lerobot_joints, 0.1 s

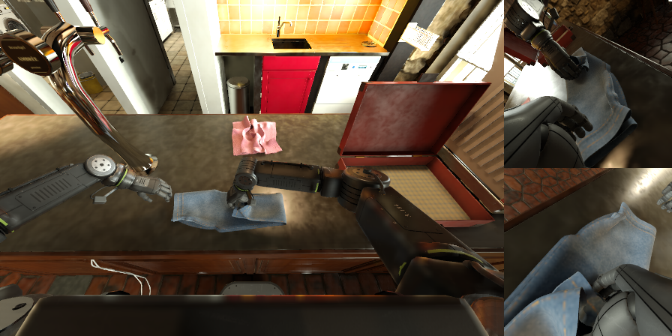R joints 61 16 -89 92 65 -69 -14, 413 37 39, 1 -37 -93, -1 93 -37, 41, tips 12 13 104, 18 66 105, 3 66 105, -11 66 102, -23 68 92. L joints 38 74 -58 94 114 -62 -82, 416 342 82, 0 0 -100, -9 100 0, 50, tips 12 -8 104, 18 -70 105, 3 -71 106, -11 -71 102, -23 -73 92. Torso joints 933. Base. Head 0 52. Camera 129 2 636, 61 0 -79, 0 -100 0
{"right_j1.pos": 60.7, "right_j2.pos": 15.6, "right_j3.pos": -89.4, "right_j4.pos": 91.8, "right_j5.pos": 64.6, "right_j6.pos": -69.0, "right_j7.pos": -13.6, "right_grip.pos": 50, "right_thumb_x.pos": 12.4, "right_thumb_y.pos": 12.6, "right_thumb_z.pos": 104.3, "right_index_x.pos": 17.5, "right_index_y.pos": 65.9, "right_index_z.pos": 105.0, "right_middle_x.pos": 3.3, "right_middle_y.pos": 65.9, "right_middle_z.pos": 104.8, "right_ring_x.pos": -10.7, "right_ring_y.pos": 66.4, "right_ring_z.pos": 102.4, "right_little_x.pos": -23.2, "right_little_y.pos": 67.5, "right_little_z.pos": 92.0, "left_j1.pos": 37.7, "left_j2.pos": 74.3, "left_j3.pos": -58.3, "left_j4.pos": 94.2, "left_j5.pos": 114.4, "left_j6.pos": -61.6, "left_j7.pos": -82.2, "left_grip.pos": 62, "left_thumb_x.pos": 12.4, "left_thumb_y.pos": -8.2, "left_thumb_z.pos": 104.4, "left_index_x.pos": 17.7, "left_index_y.pos": -70.3, "left_index_z.pos": 105.3, "left_middle_x.pos": 3.3, "left_middle_y.pos": -70.9, "left_middle_z.pos": 105.7, "left_ring_x.pos": -10.6, "left_ring_y.pos": -70.9, "left_ring_z.pos": 101.9, "left_little_x.pos": -22.9, "left_little_y.pos": -72.6, "left_little_z.pos": 91.8, "t1.pos": 932.7, "forward.pos": 0.0, "left.pos": 0.0, "turn_left.pos": 0.0, "pan.pos": 0.1, "tilt.pos": 51.9}

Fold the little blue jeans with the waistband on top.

{"right_j1.pos": 60.7, "right_j2.pos": 13.9, "right_j3.pos": -89.1, "right_j4.pos": 90.5, "right_j5.pos": 64.7, "right_j6.pos": -68.9, "right_j7.pos": -13.4, "right_grip.pos": 50, "right_thumb_x.pos": 12.3, "right_thumb_y.pos": 13.3, "right_thumb_z.pos": 104.3, "right_index_x.pos": 17.8, "right_index_y.pos": 66.7, "right_index_z.pos": 104.9, "right_middle_x.pos": 3.3, "right_middle_y.pos": 65.7, "right_middle_z.pos": 104.7, "right_ring_x.pos": -10.7, "right_ring_y.pos": 66.6, "right_ring_z.pos": 102.4, "right_little_x.pos": -23.3, "right_little_y.pos": 66.8, "right_little_z.pos": 91.9, "left_j1.pos": 37.7, "left_j2.pos": 74.3, "left_j3.pos": -58.3, "left_j4.pos": 94.2, "left_j5.pos": 114.4, "left_j6.pos": -61.6, "left_j7.pos": -82.2, "left_grip.pos": 62, "left_thumb_x.pos": 12.4, "left_thumb_y.pos": -8.3, "left_thumb_z.pos": 104.4, "left_index_x.pos": 17.7, "left_index_y.pos": -70.4, "left_index_z.pos": 105.3, "left_middle_x.pos": 3.3, "left_middle_y.pos": -71.0, "left_middle_z.pos": 105.7, "left_ring_x.pos": -10.6, "left_ring_y.pos": -70.7, "left_ring_z.pos": 101.9, "left_little_x.pos": -22.6, "left_little_y.pos": -72.6, "left_little_z.pos": 91.7, "t1.pos": 932.7, "forward.pos": 0.1, "left.pos": 0.1, "turn_left.pos": 0.0, "pan.pos": 0.1, "tilt.pos": 51.9}
